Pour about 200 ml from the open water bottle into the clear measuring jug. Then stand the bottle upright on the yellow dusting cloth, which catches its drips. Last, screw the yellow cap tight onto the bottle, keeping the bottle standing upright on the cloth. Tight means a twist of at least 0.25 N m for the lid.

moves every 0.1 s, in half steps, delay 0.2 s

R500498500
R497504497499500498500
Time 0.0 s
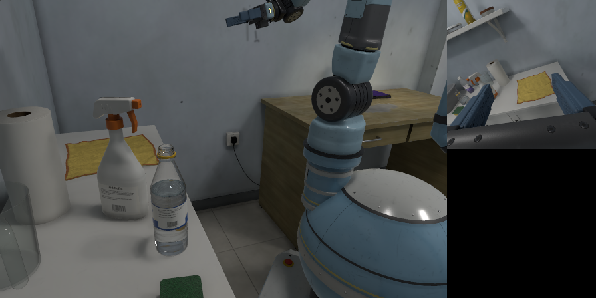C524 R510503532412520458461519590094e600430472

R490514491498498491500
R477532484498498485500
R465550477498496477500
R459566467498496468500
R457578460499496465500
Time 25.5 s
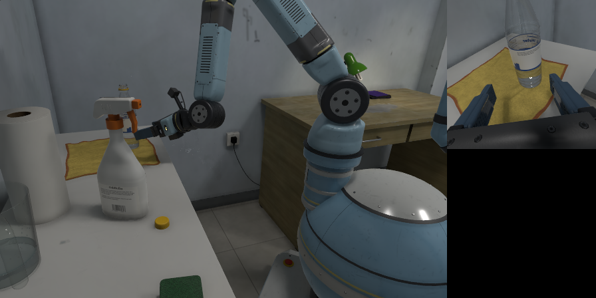C524 R443585478415537538541500591087e512460490

R574500420491510485493
R571500417491508485500
R568500412493506486493
R563498409493504486500
R555498405491502485493
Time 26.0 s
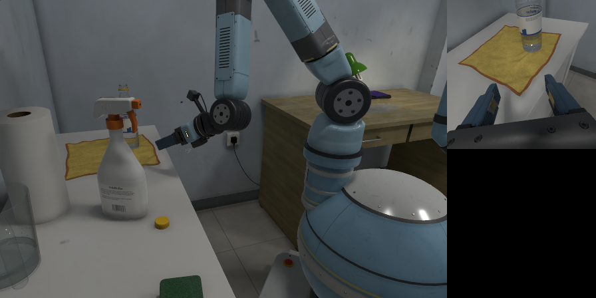C524 R463586458423549541548500588068e518455477

R550496401491502485500
R543496397491500485496
R533496395493496486500
R523496392493496486500
R516496390491496485500
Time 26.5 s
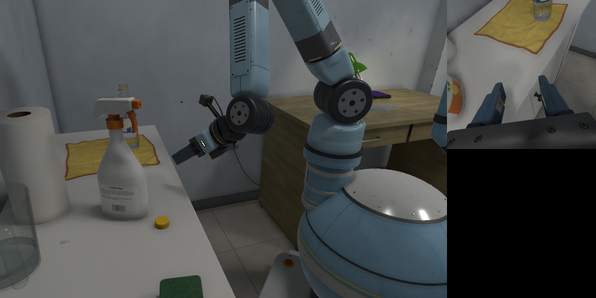C524 R477585431431561538549500587054e522453465

R509496391491494485500
R501498393493492488500e474524471
R493502391494492490500e467534467
R482508400496494491500e464538462
R476514415497494495500e464540462
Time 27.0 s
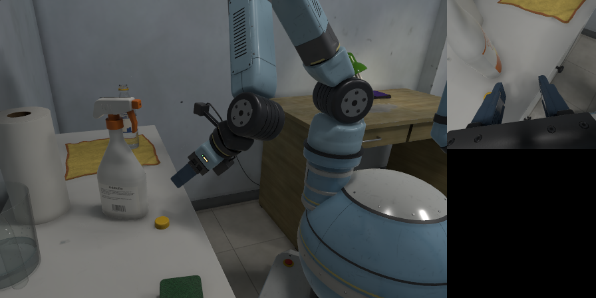C524 R479585402438572531544500590054e519456456

R469522443498494500500
R472524472
R480518491500498500500
R490508498
hold
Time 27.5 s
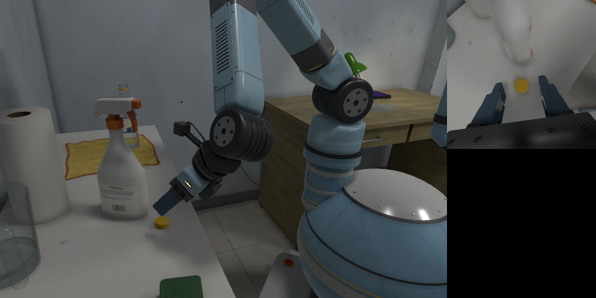C524 R472591386439574527541500591054e510467447

hold
hold
hold
R497512503
R493526504
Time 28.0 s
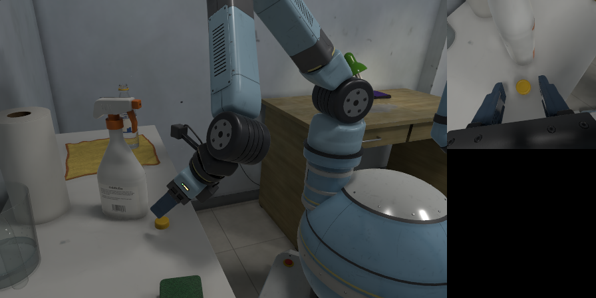C524 R472591386439574527540500592054e509467447

R491538504
R491538504
R490534506
R493526504
R498512501
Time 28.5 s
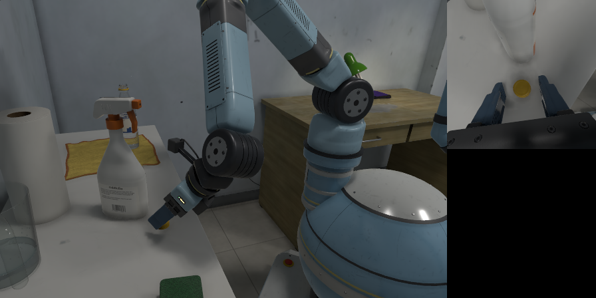C524 R469600387439574527540500592054e506472445

R500502500
hold
R500498500500500500460
R500498500500500500460
R500498500500500500460
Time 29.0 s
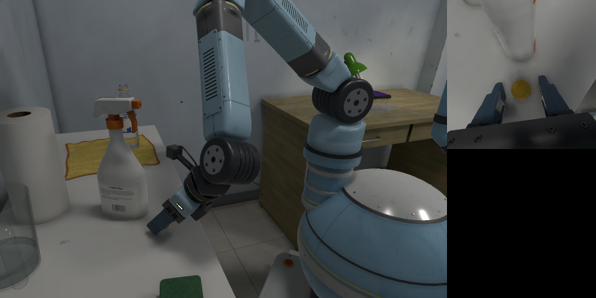C524 R469603387439574527540500592054e504474444

R502496500500500500460
R502496500500500500460
R500498498500500500465
R500498498
hold
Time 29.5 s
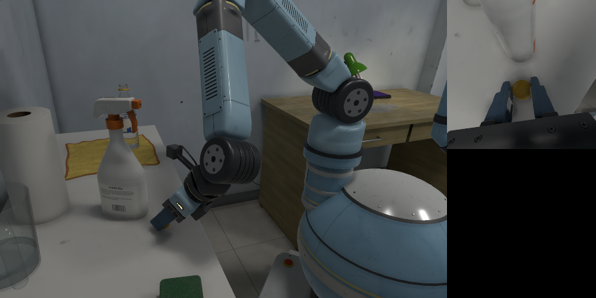C524 R469602388439574527540500592031e504474444

hold
hold
R504484501
R511466505
R520444518e529458530
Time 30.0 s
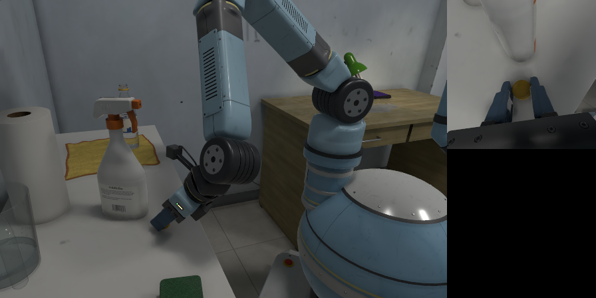C524 R469602387439574527540500592030e504474444

R524428535e544442546
R526424558e557430560
R526426575
R517432589500500500500
R507438595
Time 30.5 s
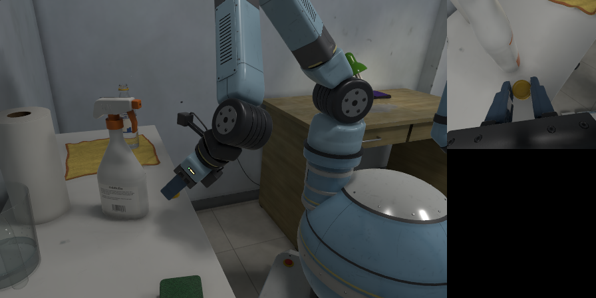C524 R475584399439574527540500592030e517457457

R496442596
R486444595
R473446596
R464448594
R454450591
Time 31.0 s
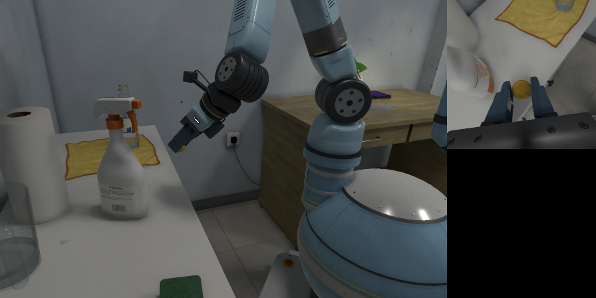C524 R474571422439574526540500592030e536444471

R449450588e559478534
R445452587
R443454587
R439454584
R437454583
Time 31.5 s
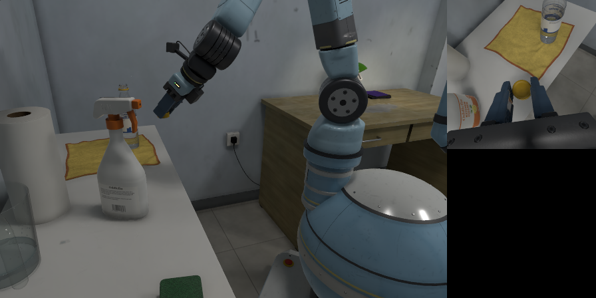C524 R460558447439575527540500592030e555436481

R437454585
R437456585
R437460585
R439464586
R442470580
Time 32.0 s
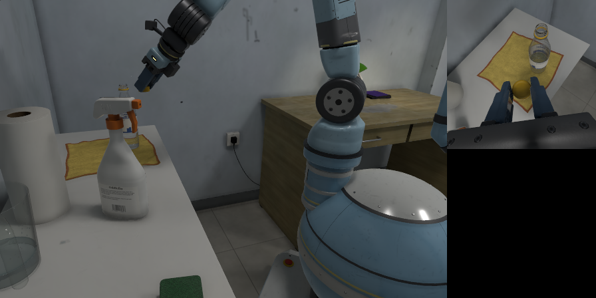C524 R443547470439575527540500592030e561434486

R449478572
R463490557
R478500538e483508525
R492500516
hold
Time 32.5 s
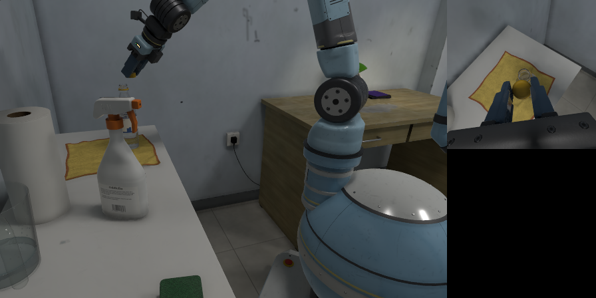C524 R430542488439575527540500592030e557436494

hold
hold
R491500502
R482504508
R472512512
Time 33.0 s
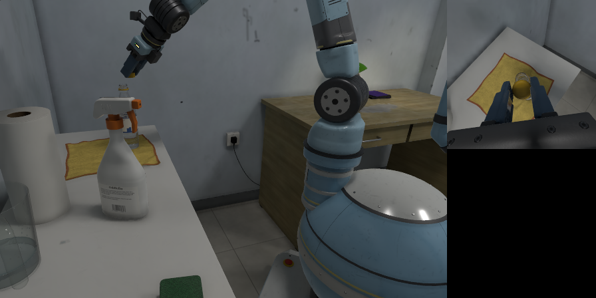C524 R429543490439574527540500592030e555437496

R470516511
R477520509
R491516504
R500514502
R500510500
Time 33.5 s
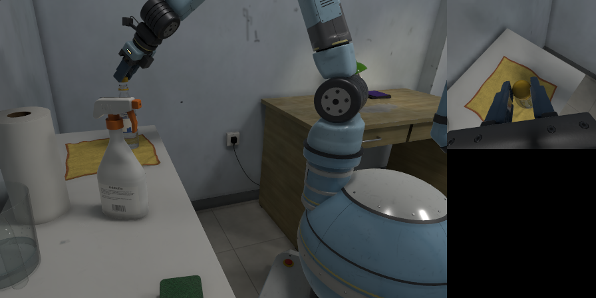C524 R423547492439574527540500592030e547440500

R500506498
R502506499
R502510500
R500512500
hold
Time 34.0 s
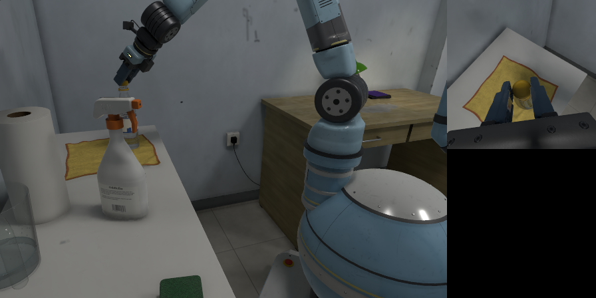C524 R423549492438574527540500592030e546441500

hold
hold
R501504502
R501498502
R500492500
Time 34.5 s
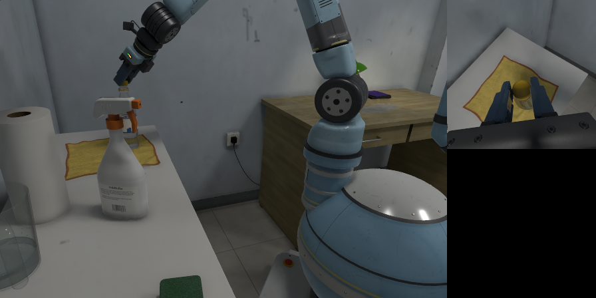C524 R423549492438574526540501592030e546441500

R500490498
R500494498
R500502498
R500506498
R502508499
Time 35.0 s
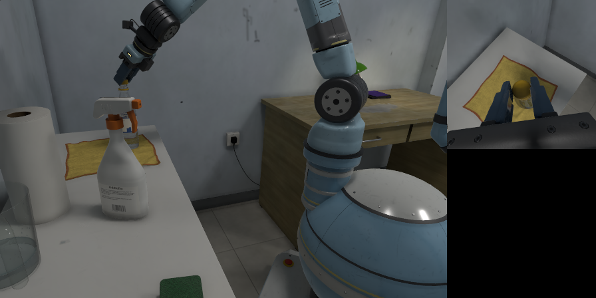C524 R423549492439574527540500592030e547441500

R502512500
R502514500
hold
hold
hold
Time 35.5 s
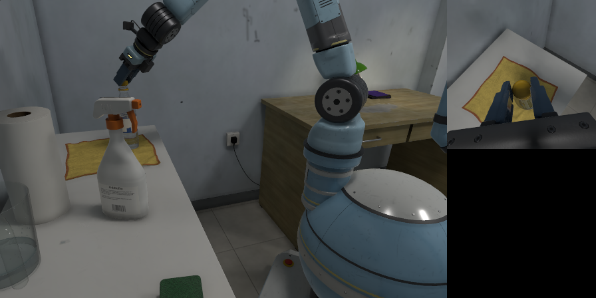C524 R423549492438573528540499592030e546441499

R502508500
R502502500
R500496502
R500492502
hold
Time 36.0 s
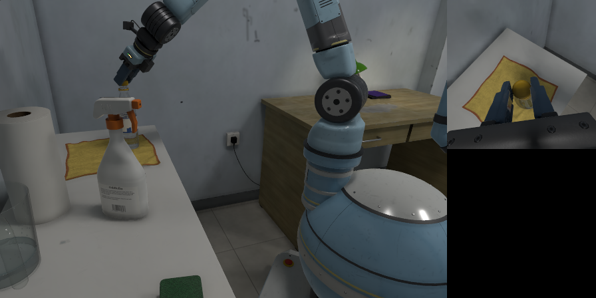C524 R423549492438574527540500592030e547441499

hold
hold
hold
R502498500
hold
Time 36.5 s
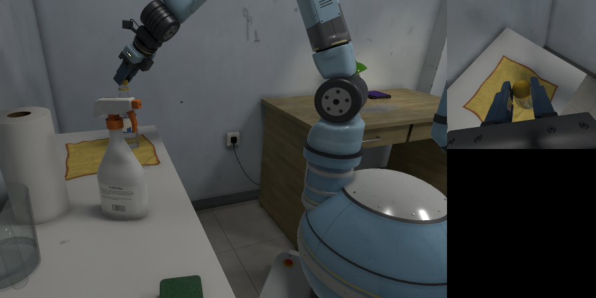C524 R423548492439574527540500592030e547441500

hold
R500498500
R500500500
R500502500
R502502499
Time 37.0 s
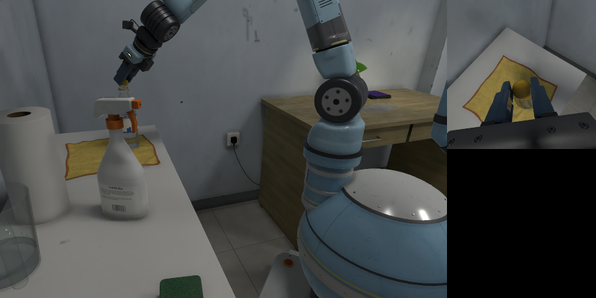C524 R423549492439574527540500592030e547441500

R502502500
R500502500
R500504500
hold
R502500500
